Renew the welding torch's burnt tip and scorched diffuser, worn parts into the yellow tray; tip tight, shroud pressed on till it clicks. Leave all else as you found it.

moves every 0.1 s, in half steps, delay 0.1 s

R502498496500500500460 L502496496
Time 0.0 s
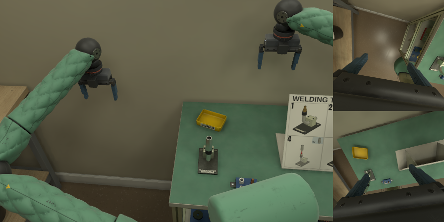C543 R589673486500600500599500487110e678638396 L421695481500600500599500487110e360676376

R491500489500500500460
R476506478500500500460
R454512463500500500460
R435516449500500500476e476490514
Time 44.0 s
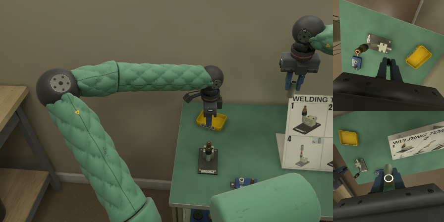C543 R595673455500600500599500487024e693639379 L526719464500600499507501600011e416629412

L508540595502506499500e542534563
L507542594502506499500
L508544595502506499500e526568576
L509546593503506501500e525578577
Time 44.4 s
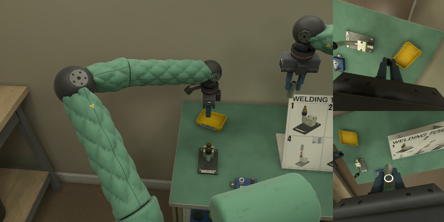C543 R595673454500600500599500487024e694639378 L528727485500600499512501599011e424635424

L505554588503506501500e531566568
L505556576502506499500e538550557
L504550553e532542544
L503538527502502499500e516544535
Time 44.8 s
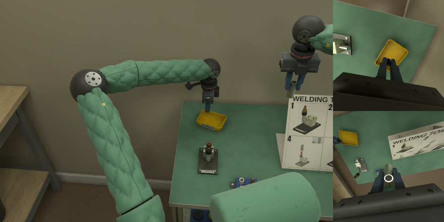C543 R595673455500600500599500487024e694639378 L530739504500600499516501599011e428648436

L501520509e506538527
Le505524518
hold
L501498497
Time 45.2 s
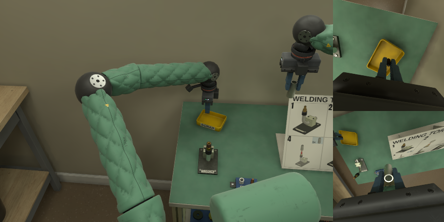C543 R595673454500600500599500487024e694639378 L530745508500600500517500599011e429653440

L501500497
L499512498
L499526498
L499540498
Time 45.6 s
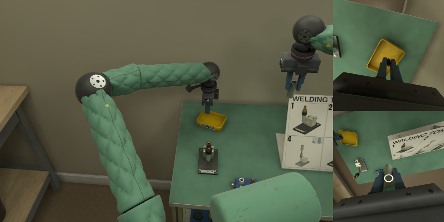C543 R595673454500600500599500487024e694639378 L530746508500600500517500599011e429654440

L499546498
L499540498e515522519
L498524497500502500517
L499510496
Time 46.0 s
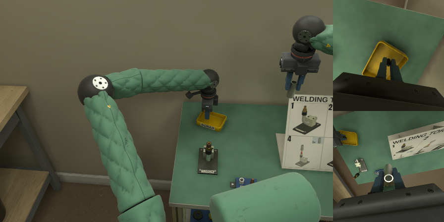C543 R595673455500600500599500487024e694639378 L530755508500600500517500599011e430657443

hold
hold
hold
hold
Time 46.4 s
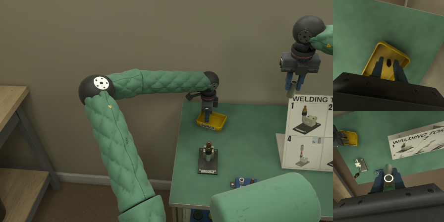C543 R595673454500600500599500487024e694639378 L530757508500600500518500598028e430658443

hold
L499474498
L499448496500500500504
L499422488e501476487
L498406475501502502500e496468479
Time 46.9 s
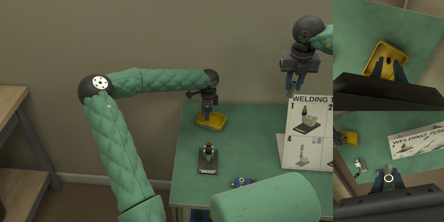C543 R595673455500600500599500487024e694639378 L530751507500600499518501598028e429654441

L496406450e485464469
L494420425500504500500e474468464
L491434410e470470462
L490444401e467474462
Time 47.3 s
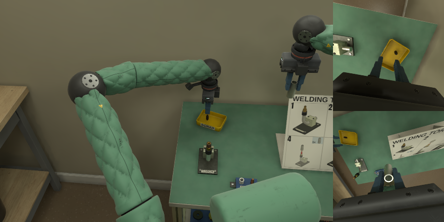C543 R595673454500600500599500487024e694639378 L529733496500600500520500598032e422645431

L490452398500502500500e468478463
L490456394e467480462
L489462392498502501500e470482462
L490466391497502499500e471484464
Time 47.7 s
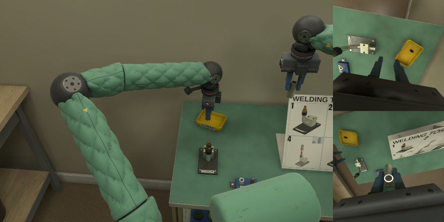C543 R595673454500600500599500487024e694639378 L527723474500600501521499598032e414640421

L490468391497502499500e472486466
L490472391498504501500e475486466
L490480394e477490469
L492490405e481492474
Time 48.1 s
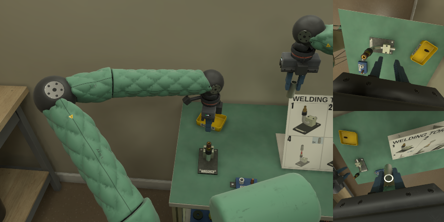C543 R595673454500600500599500487024e694639378 L525717452500600501524499597032e407636411

L495510431499502498500e489500491
L498528461
L499536484497502499500
L498532494498502501500
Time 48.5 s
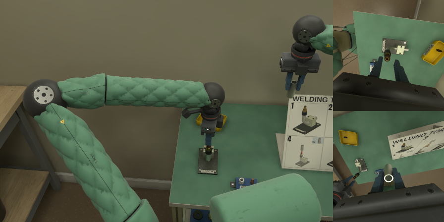C543 R595673454500600500599500487024e694639379 L524719439500600501525499597032e405635409

L501520497
hold
hold
hold
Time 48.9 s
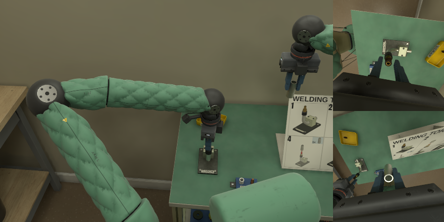C543 R595673455500600500599500487024e694639379 L524725439500600500525500597032e406637411

L499498498500500500468
L499498498
hold
hold
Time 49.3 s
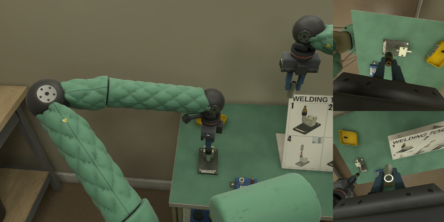C543 R595673454500600500599500487024e694639379 L524724439500600500525500597017e406637411

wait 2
L499480498
L500462500500502500500
L502456506500504500500
L504462517500504500500
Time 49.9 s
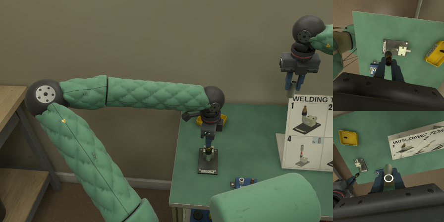C543 R595673454500600500599500487024e694639378 L524720439500600500526500596017e405636410

L511482546500504500500e522500522
L520504573500504500500e535506539
L525520592500504500500e545516554
L525530596500504500500e547522560
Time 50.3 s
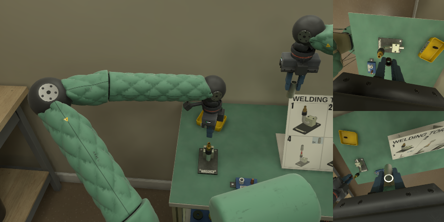C543 R595673454500600500599500487024e694639379 L526717449500600499529501596017e408636413

L524534597502504499500e547524560
L525538599502506499500e549528563
L524540597e551532562
L524544594503504501500e553536561
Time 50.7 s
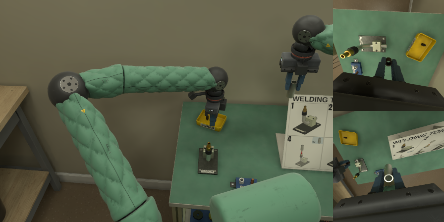C543 R595673454500600500599500487024e694639378 L533726472500600499533501594017e420642427

L523548593503504501500e551538559
L522550591502506499500e553542558
L521556587502506499500e553546558
L517558573e547546553
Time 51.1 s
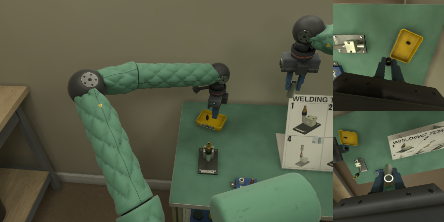C543 R595673454500600500599500487024e694639378 L538737493500600499536501593017e430649438

L512550547503504501500
L505540526
L502520506
hold
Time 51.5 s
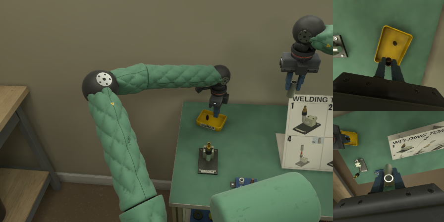C543 R595673455500600500599500487024e694639378 L540747502499600500538500593017e434654443

hold
hold
hold
hold
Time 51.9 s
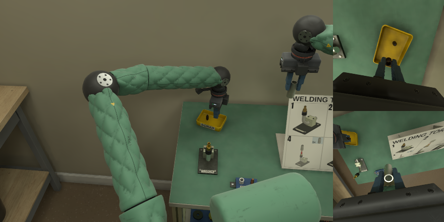C543 R595673454500600500599500487024e694639378 L540747502499600500538500593017e434654443

L497498499
hold
hold
hold
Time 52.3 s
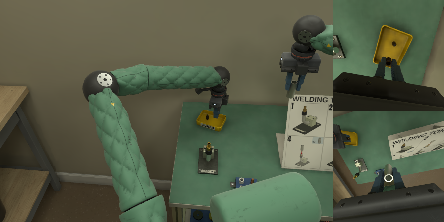C543 R595673454500600500599500487024e694639378 L540747502499600500538500593017e434654443

L498512497
L498530497
L499542498e512524518
L499542498e512524518
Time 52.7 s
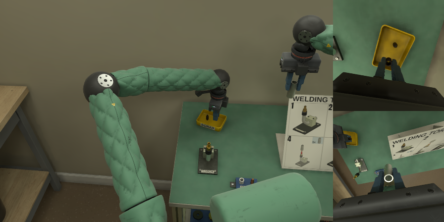C543 R595673454500600500599500487024e694639378 L540753502499600500538500592017e434656444

L499532498e511524517
L499520498499500498511e509520513
L499508498e508514512
L499500498502500499500e507512510
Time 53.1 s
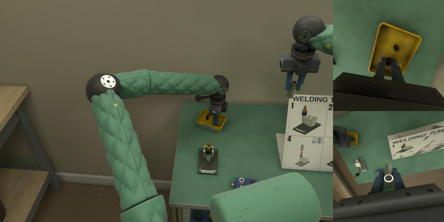C543 R595673454500600500599500487024e694639378 L540758502500600499538501592020e435658446

hold
hold
hold
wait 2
L498476497
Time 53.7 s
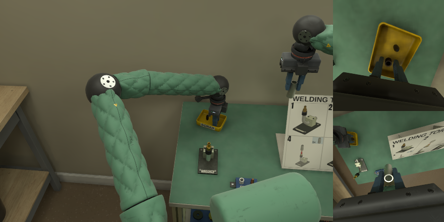C543 R595673454500600500599500487024e694639378 L540759502500600500538500592028e435658446

L498454497500502500504
L501444490
L503448476e504482492
L508456444500502500500e501476487
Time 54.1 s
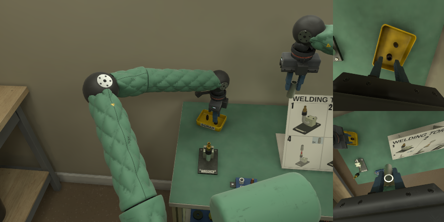C543 R595673454500600500599500487024e694639378 L540750501500600500539500592032e433656444

L513464415e496476483
L516474398500502500500e496478483
L517482392500502500500e500478486
L518486390498502501500e504478488
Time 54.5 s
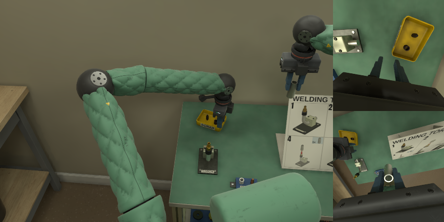C543 R595673454500600500599500487024e694639378 L543743480500600501540499592032e431647437

L518488390498504501500e505480489
L519490391e508480490
L519492387499502498500e511480491
L519492387499502498500e516478492
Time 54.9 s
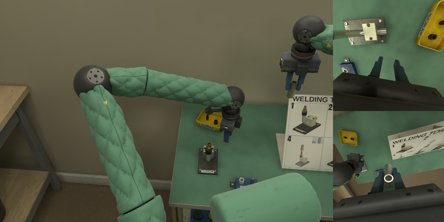C543 R595673454500600500599500487024e694639378 L548742457500600501542500591032e432641433

L517496388e522478493
L518500390498502501500e527480497
L517504388e532480498
L517510395499504498500e536482500
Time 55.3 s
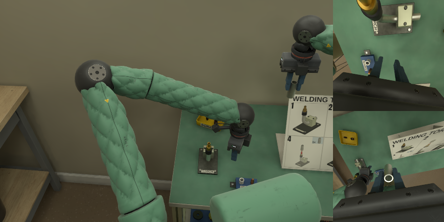C543 R595673454500600500599500487024e694639378 L551742433499600500543500590032e437634430

L515518404
L511526433
L506528462
L501518483
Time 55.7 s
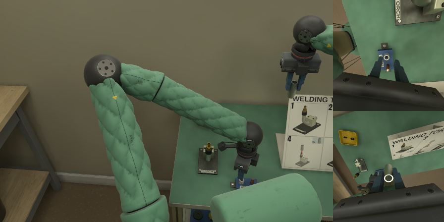C543 R595673454500600500599500487024e693639379 L554747419500600500545500589032e445631431

hold
L496498498500502500500
hold
L499498498
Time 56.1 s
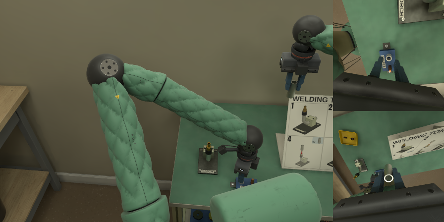C543 R595673454500600500599500487024e693639379 L554748418500600500545500589032e445631431

hold
hold
L498514501
L498530501
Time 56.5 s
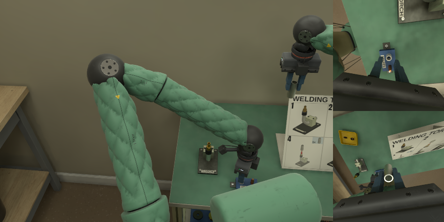C543 R595673454500600500599500487024e694639378 L554748418500600500545500589032e445632431

L500534500
L499528498
L498516497
hold
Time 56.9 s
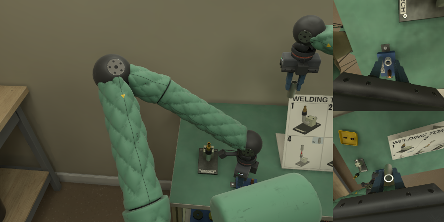C543 R595673455500600500599500487024e694639378 L554756419500600500545500589032e448634435

hold
L499496498500500500468
hold
hold
